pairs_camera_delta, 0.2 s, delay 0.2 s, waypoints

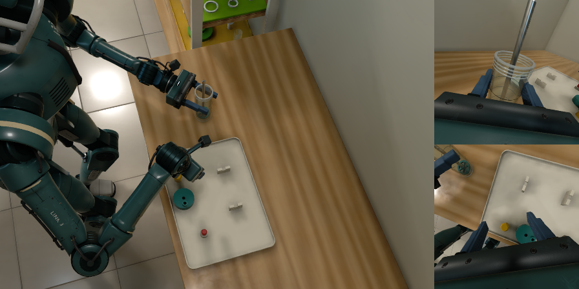R -78 56 1397, 15 11 98, 75 64 -18, 79. L -25 -127 1518, 89 44 -7, -43 80 -41, 53. Base. Camera 1404, 4 -43 -90

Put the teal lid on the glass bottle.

R: position x=-10 y=+59 z=+6 rotation rx=-13.4 ry=-6.2 rz=+7.6 | L: position x=+0 y=+0 z=+1 rotation rx=+0.5 ry=-0.5 rz=+0.1 grip=-10 | base forward=+0 left=+0 turn_left=+0.0
